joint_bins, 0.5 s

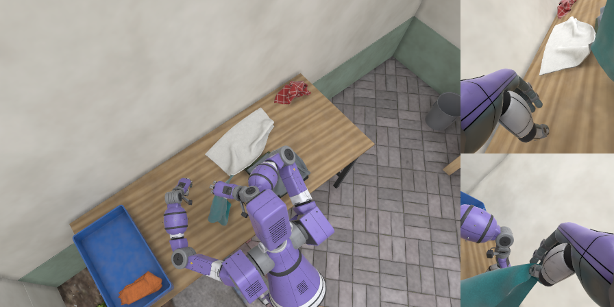R joints 132 18 -58 123 62 -99 52, 413 65 483, 48 0 -88, 67 65 37, 0, tips 18 44 122, 22 60 126, 4 58 126, -13 52 122. L joints 85 36 -48 79 74 -67 -21, 624 145 158, 4 -4 -100, -65 75 -5, 31, tips 15 -24 124, 21 -69 126, 4 -69 126, -12 -70 121. Torso joints 425. Base. Camera -87 275 1983, 37 -22 -90, -59 -80 -5

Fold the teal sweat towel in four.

128 128 128 128 128 128 128 0 128 128 128 128 128 128 128 128 128 128 128 128 131 99 119 121 98 140 160 82 128 128 128 128 128 128 128 128 128 128 128 128 128 128 128 128
